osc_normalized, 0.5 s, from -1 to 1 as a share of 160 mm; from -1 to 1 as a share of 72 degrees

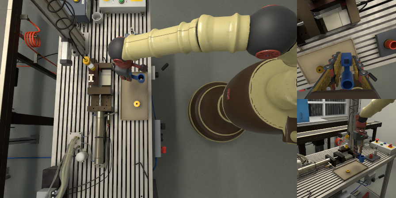R 740 10 101, 1 0 -100, -13 -99 -1, 28. Camera 610 251 985, 2 -15 -99, -99 -14 0

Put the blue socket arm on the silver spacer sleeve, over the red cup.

[0.058, -0.396, 0.240, 0.004, -0.001, -0.280, 0.99]
